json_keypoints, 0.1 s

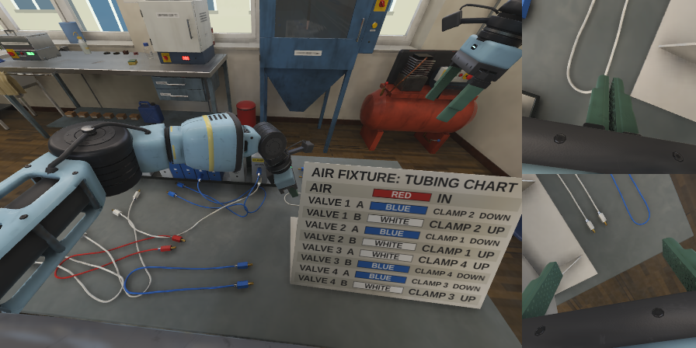R 621 -363 1189, 6 17 -98, 95 -31 0, 110. L 550 -61 933, 6 -41 -91, -99 -15 0, 3. Base. Head 5 44. Camera 169 7 1370, 72 6 -69, 9 -100 0
{"right": {"points": [614.7, -383.7, 1306.7, 559.5, -343.6, 1188.5, 683.3, -383.3, 1188.7]}, "left": {"points": [542.8, -12.6, 1042.7, 538.4, -63.0, 933.3, 561.3, -59.7, 933.3]}, "base": [0.0, 0.0, 0.000], "head": [0.087, 0.768]}

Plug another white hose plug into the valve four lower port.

{"right": {"points": [614.4, -383.4, 1308.0, 559.3, -343.3, 1189.8, 683.1, -382.9, 1190.1]}, "left": {"points": [543.8, -12.4, 1021.0, 537.7, -63.0, 911.5, 564.0, -59.3, 911.5]}, "base": [-0.2, -0.1, 0.000], "head": [0.089, 0.766]}
